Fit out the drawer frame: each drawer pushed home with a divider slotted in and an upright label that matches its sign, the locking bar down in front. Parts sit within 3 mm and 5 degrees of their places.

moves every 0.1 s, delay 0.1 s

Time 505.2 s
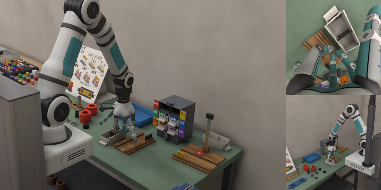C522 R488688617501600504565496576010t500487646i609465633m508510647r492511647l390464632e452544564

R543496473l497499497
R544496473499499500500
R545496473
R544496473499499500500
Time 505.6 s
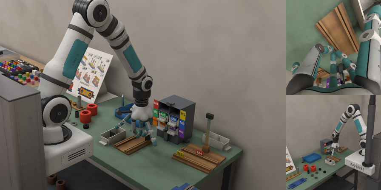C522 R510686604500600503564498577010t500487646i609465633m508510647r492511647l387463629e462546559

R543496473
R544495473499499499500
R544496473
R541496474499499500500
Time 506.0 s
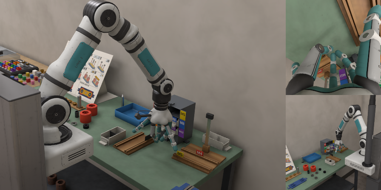C522 R528685595500600502563499578010t500487646i609465633m508510647r492511647l387463629e469548556

R537496476499499500500
R529497482
R518498489499500499500
R509498494
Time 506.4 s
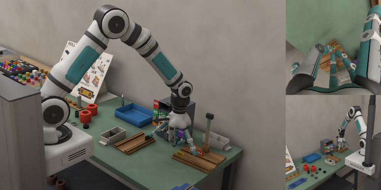C522 R545683585499600501562500579010t500487646i609465633m508510647r492511647l387463629e476552553

R504498497
hold
R500499499
hold
hold
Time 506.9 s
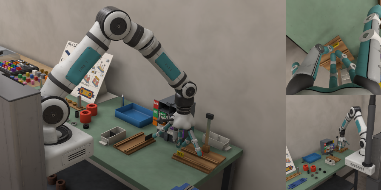C522 R548683584500600500562500579010t500487646i609465633m508510647r492511647l387463629e478553552

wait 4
R498500500
hold
hold
hold
R501505501t500498500m501502499r499502499
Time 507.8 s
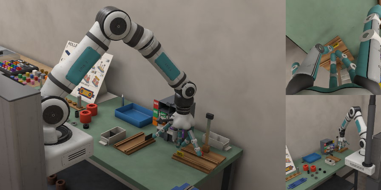C522 R547683584500600500562500579010t500487646i609465633m508510647r492511647l387463629e478553552

R502512503
R503517504r499501500
R503519504500499500500
R501517502
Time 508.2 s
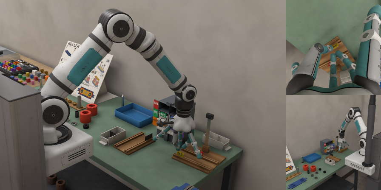C522 R548689586500600500562500579014t500485647i609465633m508512646r491512646l387463629e482557555

R500511500500500500500
R500505500
hold
hold
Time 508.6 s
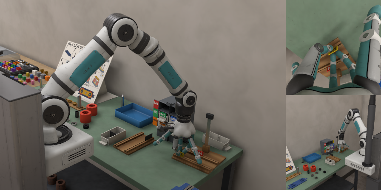C522 R549694586500600500561500579014t500485647i609465633m509512646r491512647l387463629e484559556

R499499499
Rt500502500m500499501r501499500
Rt500505500m498497501r503496500
Rm497496500
Rt500505500m496495500r504496500
Rt500505500m496495499r504495499
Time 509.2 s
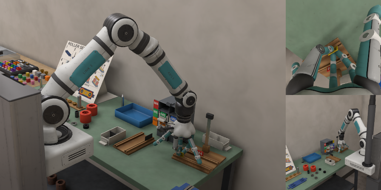C522 R549694586500600500561500579007t500490647i609465633m507510647r493509647l387463629e484559556

Rt500505500m495494502r505494502
Rt500502499m496495501r504495501
Rt500504496i502499498m496495494r504496494l504501503
R499499499t500505495i499500501m495495492r505495492l506502505
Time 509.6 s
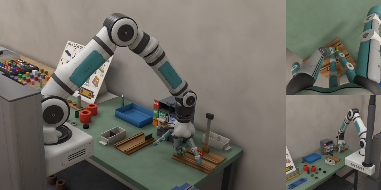C522 R549694586500600500561500579002t500492648i609465633m507508651r493507651l387463629e483559556

R499494499t500506496i496501503l506502505
R499487500t500504498i496501503r504496496l506502505
R496481501i496501503r504496497l506502505
R490478503499500499500i495502504l506502504
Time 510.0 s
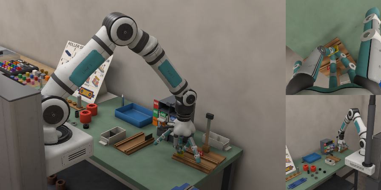C522 R549691586500600500561500579002t500493645i605466636m506508647r494507647l394465634e482557555

R479477506499501498500t500504498i495502504l506502504
R468478510499501497500i497501502l506502504
R459480513498501497500i500500499l506502504
R455484516498502497500i501500499l506502503
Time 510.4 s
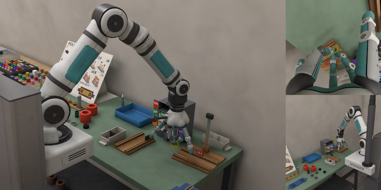C522 R540682589503600499562499578002t500493646i600468640m506508647r493507647l401468640e472550554

R453489516499501498500i498501501
R452494516499500499500i495502503
R452498517499501499500
R452500517500501499500i496501502
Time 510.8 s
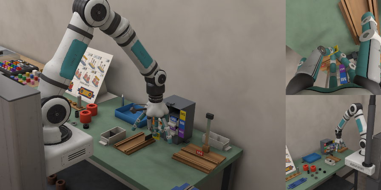C522 R520677596507600496563498577002t500493646i598468640m506508647r493507647l407470643e458542554

R452501516i497501502
R452501516500500500500
R452503516499500499500
R452505516
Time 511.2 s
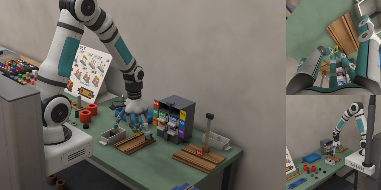C522 R495678604509599495564498577002t500493646i594470643m506508647r493507647l407470643e446539555

R452507515500501499500
R454508514500501499500
R457510513500501499500
R463510511
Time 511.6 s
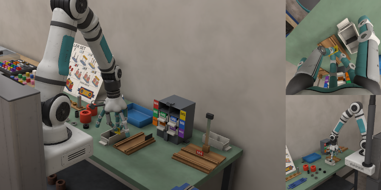C522 R474681610512599494565497576002t500493646i594470643m506508647r493507647l407470643e440539558

R475507507500500500500
R487504503
R494502501
R497500500
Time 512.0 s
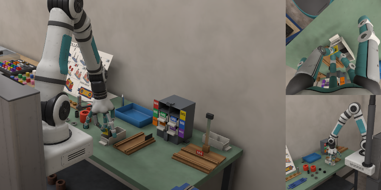C522 R465684613513599494565496576002t500493646i594470643m506508647r493507647l407470643e438539560

hold
R500499499500500500500
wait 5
R501499498
hold
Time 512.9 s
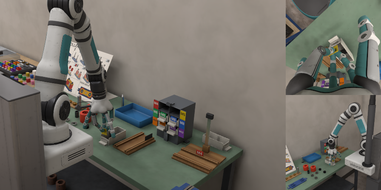C522 R464684613513599494565497576002t500493646i594470643m506508647r493507647l407470643e437539561

hold
hold
R500502499501500499500t500508496i501499499m494492495r507493495l498500500
R499505498501499498500t500513492i500500499m491489491r509489491l499500500
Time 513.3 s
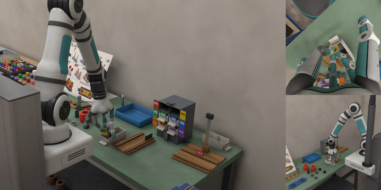C522 R464684613513599494565496576002t500493646i594470643m506507647r494507647l407470643e437539561

R499507498502499497500i499500500m491488491r510488491l502501501
R499507498502499497500i497501501m490488491l504501502
R499507498i497501502
R500508499i497501502l503501501
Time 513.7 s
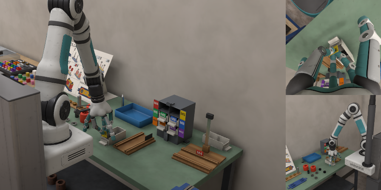C522 R464688613517598496564492577000t500494645i592470643m506507647r494507647l408470644e437540562

R502507501
R503504502
R502503501
R501503500
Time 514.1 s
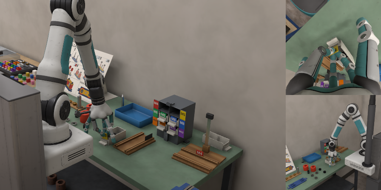C522 R465691614517599496564492577000t500494645i590471645m506507647r494507647l411471645e438541565

R499501500
R498500500502500501500
R499501499504500504500
R501502497506500507500
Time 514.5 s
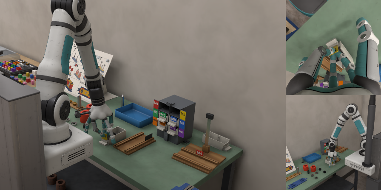C522 R464692614515599498564492577000t500494645i590471645m506507647r494507647l411471645e439542566

R502502496506500507500
R503502496505500505500
Rt500511493i499500500m490487490r510488490
R500500498501500501500
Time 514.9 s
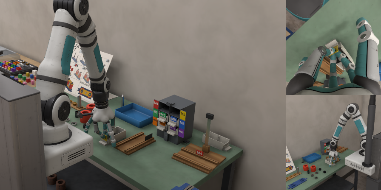C522 R465693613506600505564492576000t500494645i590471645m506507647r494507647l411471645e441541564

hold
hold
Rt500509495m492491493r508491493
Rt500503498m497497498r503497498
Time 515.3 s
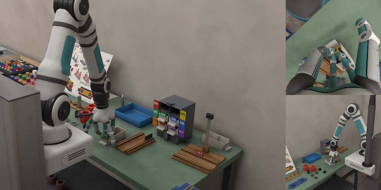C522 R465693613506600506564492576000t500494646i589471645m506507647r494507647l411471645e442541564

Rt500499500m500501500r500501500
hold
Rm500501499r500500499
Rt500500499m501501499r500500499
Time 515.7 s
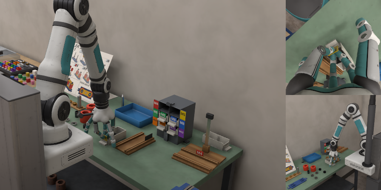C522 R465693613506600506564492576004t500492646i589471645m507508647r493508647l411471645e442541564

Rt500497500i503499499m502502500r499502500l497499499
Rt500495500m502503500r498503500
Ri504499498l496499498
Ri512496493l489496493
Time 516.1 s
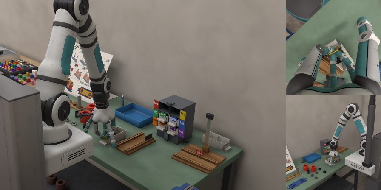C522 R465693613506600506564492576011t500487646i592470644m509511647r491511647l408470644e442541564

Rt500499501i513496492m500501500r500501500l485495490
Rt500499501i513496491l485495490
R500500499i511497491l489497492
R501504499499500502500i508497493l494498495
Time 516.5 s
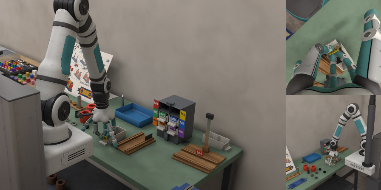C522 R465693613506600506564492576013t500486647i605466636m509512647r491511647l393465634e442541564

R502508500497500503500i505498495l496499497
R502510500496500504500i503499498
R501509500497501504500
R501506499
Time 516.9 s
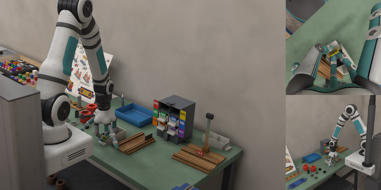C522 R465696614501600501565498576010t500486647i612463629m506511646r494511646l387464629e444544568

R500504499499500501500
Rm505501501r495502501
Rr495502501
Rt500499500m507502502r494502501
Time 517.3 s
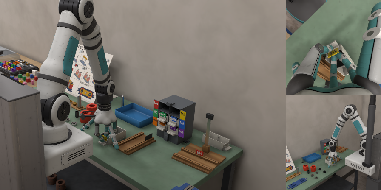C522 R465697614501600501565499576009t500485647i613463629m505510645r494510645l387464629e445545569

Rt500500499m504499501r497499501
Rm501497501r499497501
Rr500497501
Rm500496501r501497501
Rt500500501m498496500r503496501
Rt500506497m497495496r504495496
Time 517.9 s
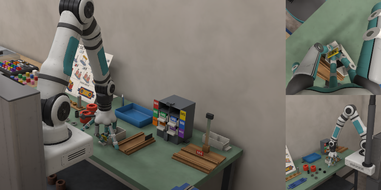C522 R465697614500600500565499576007t500485646i613463629m506508647r494508648l387464629e445545570

Rt500516491i497501503m491488490r510488489l503501503
Rt500524483i494502505m487483483r514483482l506502505
R500499498t500524483i494502505m486483484r514483483l507502506
R501493497t500524483i494502505m486482484r515482484l506502505
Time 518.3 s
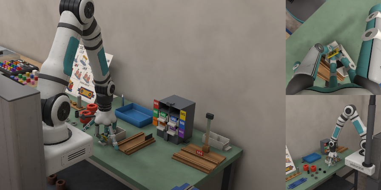C522 R465698614500600500565500576004t500487646i608465633m505507646r495506646l392465633e445545570

R504486496i494502505l506502505
R514479494499499501500i494502505l506502505
R525475490t500523484i494502504r515482483l506502504
R536474487499499501500i497501502l503501502
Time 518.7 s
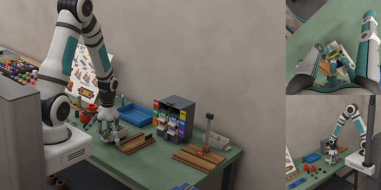C522 R471689612499600499565501576004t500488645i601467639m505507646r494507647l400468640e445542563

R542474484498499501500i498501501l502500501
R545473484498499501500i497501502m485482484l503501502
R545473484498499501500i496501502
R544474483498499501500i496501502
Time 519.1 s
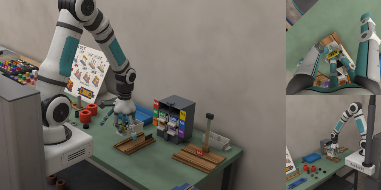C522 R491678606497600497563505577004t500488645i597469642m505507646r494507646l403468642e449540555

R544474483498498501500r516482483
R544474483498498501500i497501502m485482483
R544474484498499501500i496501502
R540476485498499501500i497501501
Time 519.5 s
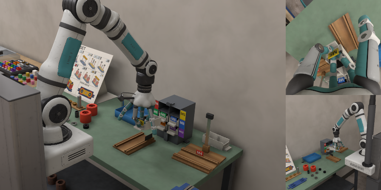C522 R508668600495600494561508579004t500488645i594469643m505507646r495507647l404469642e452540552

R534480487498499500500
R522486491i498501501m484482483
R511492495499500500500
R505496497
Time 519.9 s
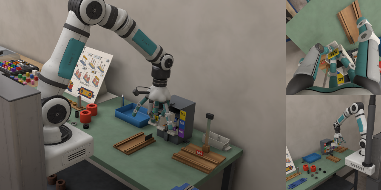C522 R521661596494600492560510579004t500488645i590471645m505507646r495507647l404469642e456541551

R502498498
R501498499t500522485
Rr517482483
hold
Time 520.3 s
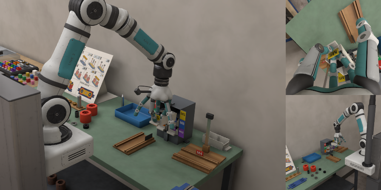C522 R522660596494599491560511579004t500488645i589471645m505507646r495507647l404469642e457541551

Rr517482482
hold
Rm483483483
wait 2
R502499501502498499500r518482482
R504499503504497498500
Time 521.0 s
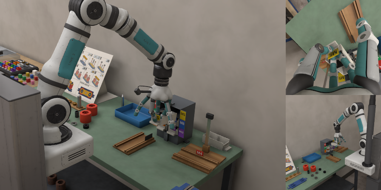C522 R522660596494599491560511579004t500488645i589471645m505507646r494507647l404469642e457541551

R505499505503498498500
R506499506502499498500
R506500506
R505499504
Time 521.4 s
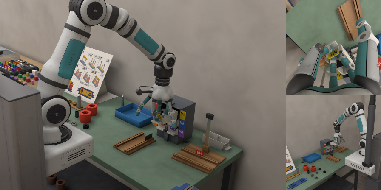C522 R525660599497600496558505581004t500488645i589471645m505507646r494507647l404469642e458542552

R505497500
R504496498m482483482
R503499501502503498500
R503502506504504497500
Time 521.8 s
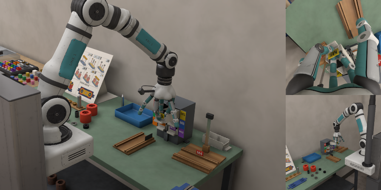C522 R527660599497600496558505581004t500488645i589471645m505507646r495507647l404469642e458542552

R502501505503503498500m487481484
hold
Rr518482481
Rm486481483
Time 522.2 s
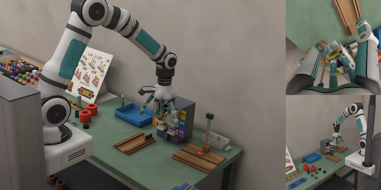C522 R528660602499600499562501579004t500488645i589471645m506507646r495507646l404469642e458542552

hold
Rt500521486
R499500499
hold
R499499499
hold
Rm485482483
hold
